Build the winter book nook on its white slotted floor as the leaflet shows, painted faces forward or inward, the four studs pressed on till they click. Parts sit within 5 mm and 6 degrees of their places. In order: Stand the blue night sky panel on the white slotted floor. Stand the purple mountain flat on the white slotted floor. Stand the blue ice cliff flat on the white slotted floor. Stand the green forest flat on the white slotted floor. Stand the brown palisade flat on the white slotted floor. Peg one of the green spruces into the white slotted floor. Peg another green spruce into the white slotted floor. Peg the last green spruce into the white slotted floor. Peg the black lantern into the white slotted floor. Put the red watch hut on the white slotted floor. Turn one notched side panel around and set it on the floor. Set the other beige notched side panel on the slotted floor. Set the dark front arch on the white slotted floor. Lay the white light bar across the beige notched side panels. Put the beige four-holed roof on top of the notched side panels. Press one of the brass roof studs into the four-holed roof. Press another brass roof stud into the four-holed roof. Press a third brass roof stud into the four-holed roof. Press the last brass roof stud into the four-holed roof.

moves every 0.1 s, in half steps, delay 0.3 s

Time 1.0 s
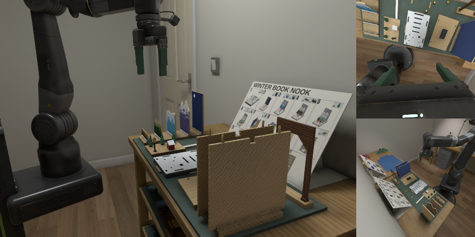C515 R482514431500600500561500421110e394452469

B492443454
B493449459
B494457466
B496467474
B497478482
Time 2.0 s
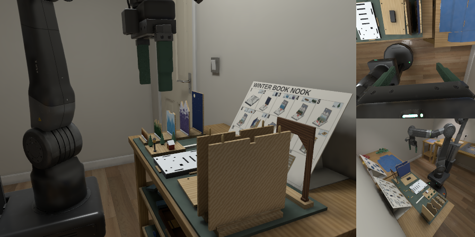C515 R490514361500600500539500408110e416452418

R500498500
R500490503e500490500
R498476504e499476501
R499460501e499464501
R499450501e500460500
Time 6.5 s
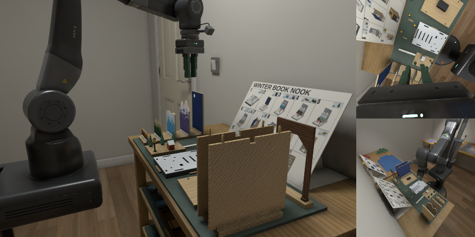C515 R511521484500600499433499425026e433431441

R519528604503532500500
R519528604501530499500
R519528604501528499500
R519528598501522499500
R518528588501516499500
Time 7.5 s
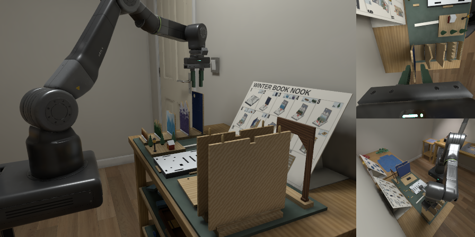C515 R521536536500600500407500462026e453452477

hold
hold
R499498496
hold
hold
hold
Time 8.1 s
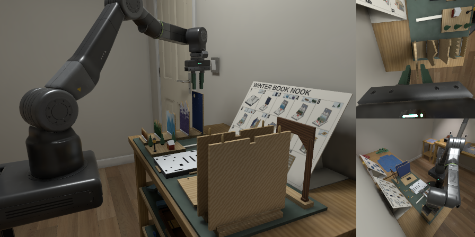C515 R521539541500600499407500463026e455456481

hold
R499496496
R499496493
hold
hold
R499498499
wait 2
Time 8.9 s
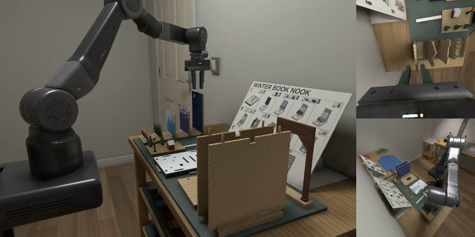C515 R521539540500600499407500463026e454456481

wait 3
R497510494
R497524491501500499500
R497540491
R499546496
R499540499
R497524497
R499510496
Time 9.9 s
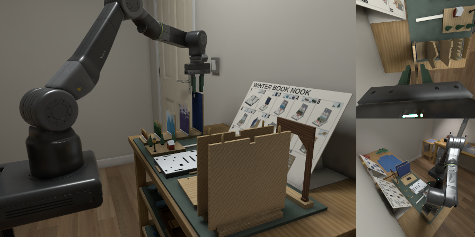C515 R521544539500600500407500463026e455456481

hold
hold
R499498499501500501474
hold
hold
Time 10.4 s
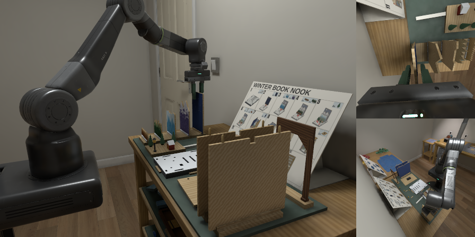C515 R521550539500600500407500463026e456458482

hold
hold
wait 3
R499476496
R499456493
R499458473
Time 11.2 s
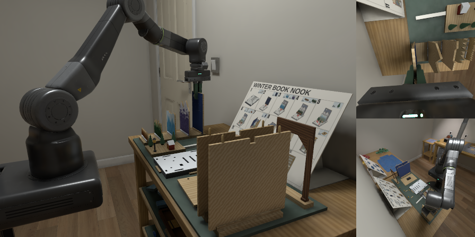C515 R521550539500600500407500463006e456458482

R501474449
R506484422
R507488405
R507492397
R506494395
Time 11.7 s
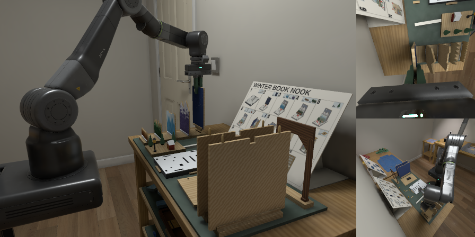C515 R521543532500600501407500463006e454454477

R507496394
R507496394
R506496395
R506496395
R506498395
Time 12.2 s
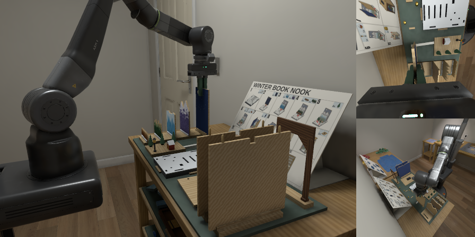C515 R524542505500600501407500463006e452444462

R507500397
R505502404
R505502412
R503504428
R501506443
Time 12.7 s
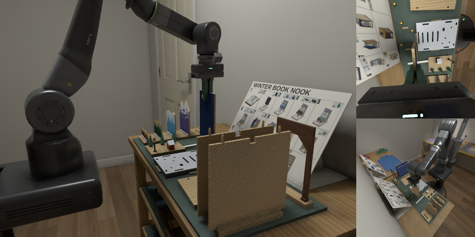C515 R526542477500600501407500463006e450438449

R501508463
R499506479
R497504491
hold
hold
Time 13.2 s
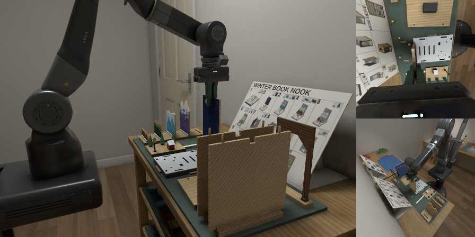C515 R528544461500600501407500463006e451437442

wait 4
R497498500
hold
hold
R497498500
hold
hold
hold
R499500499
R499506499
R499510499
R497510500
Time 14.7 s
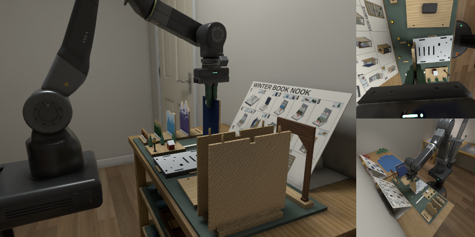C515 R527544461500600501407500463006e451437442

R497508500
R497508500
R499510499
R499510499
R497508500
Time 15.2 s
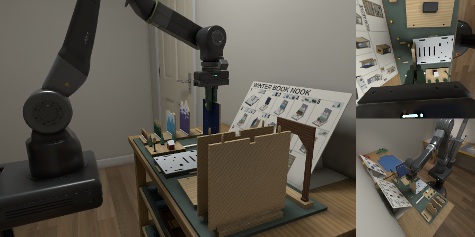C515 R527547461500600500407500463006e452437443

R497504500
hold
hold
R499502499500500500510
hold
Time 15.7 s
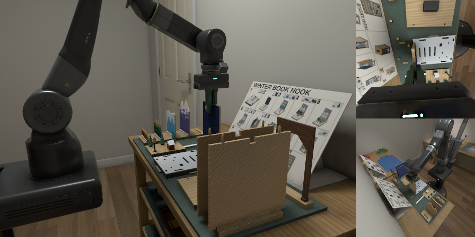C515 R527549461500600500407500463006e453438443

hold
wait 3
R497494500
R497486500
R497474500
R499458499
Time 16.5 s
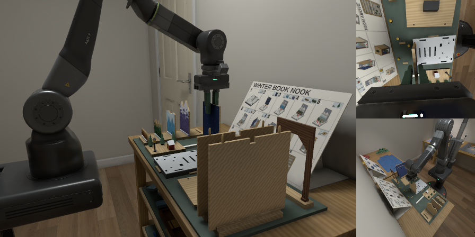C515 R528550461500600500407500463016e453438443

R497448503
R491452522
R483464546499500499500
R475478573492500497500
R471488588486500494500
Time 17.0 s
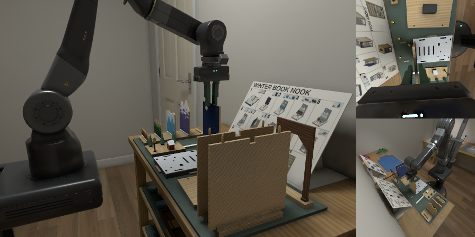C515 R527541461500600500407500463016e450436442

R466496595482500492500
R466500595482500492510
R468504597482500492500
R469506595482500492500
R466506595482500492500
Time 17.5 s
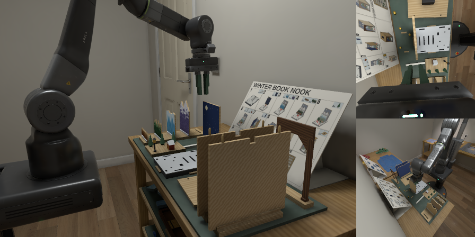C515 R521536481504600491407500463016e445436449

R466506595482498492500
R468506594482498492500
R468508594482500492500
R468510594482500492500
R469516593482500492500
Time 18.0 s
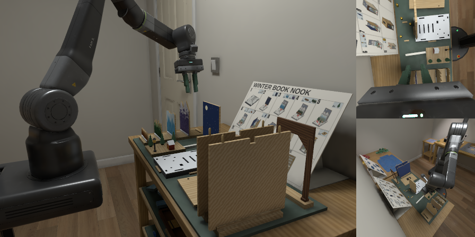C515 R512538507511596473407500462026e443443467

R469522590482500492500
R471532586482500492500
R474542574483500494500
R479552562486500494500
R485552539
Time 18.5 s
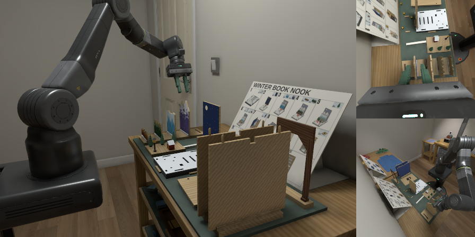C515 R504542533518588457407500462026e442457490

R491548520496500498500
R497534506
R499522501
R499508499
hold
